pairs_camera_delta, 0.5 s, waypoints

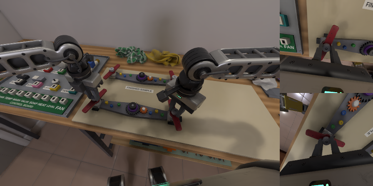R 137 69 411, 0 65 76, -62 -59 51, 25. L -196 15 455, 0 65 76, 96 22 -19, 25. Base. Head -10 49. Camera 1268, 0 -65 -76

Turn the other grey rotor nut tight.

R: position x=+0 y=+0 z=+1 rotation rx=+0.0 ry=+18.1 rz=+21.1 grip=+15 | L: position x=+0 y=+1 z=+0 rotation rx=+0.0 ry=+17.4 rz=+21.0 grip=+15 | base forward=+0 left=+0 turn_left=+0.0 | head pan=+0.1 tilt=+0.0
